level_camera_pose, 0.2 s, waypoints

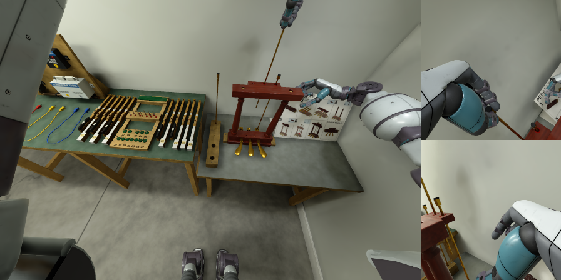R 478 471 630, -79 61 -3, -25 -28 93, 47, tips 22 12 153, 21 104 154, 9 54 93. L 271 150 639, 5 100 9, -51 10 -85, 0, tips 22 -47 153, 34 -69 155, 9 -67 154. Base. Camera 789, 0 81 59, 100 0 0
R620618407421561497475472593047t500500500i500500500m500500500 L568538410505600509449510415000t500500500i500500500m500500500 B500500500

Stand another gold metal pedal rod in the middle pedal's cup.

Ri500501500 L568547410505600508449510415000t500490497i499506498m500505498
